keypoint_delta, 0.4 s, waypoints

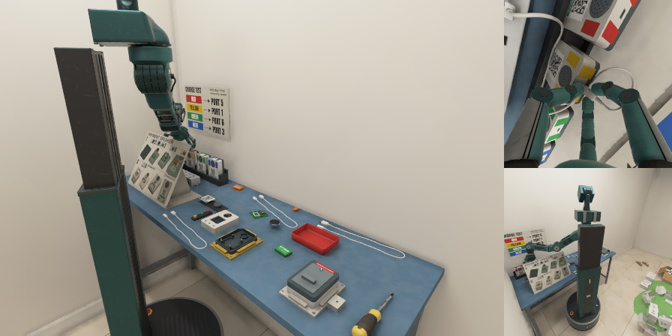R -355 427 1588, 37 78 50, 59 -61 52, 13, tips 0 -15 151, 13 7 153, -12 7 152. Base. Camera 1404, 0 33 94, 100 0 0

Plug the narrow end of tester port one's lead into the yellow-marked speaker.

R498501499508493505494508492t500499500i495497498m504498498 B500500500
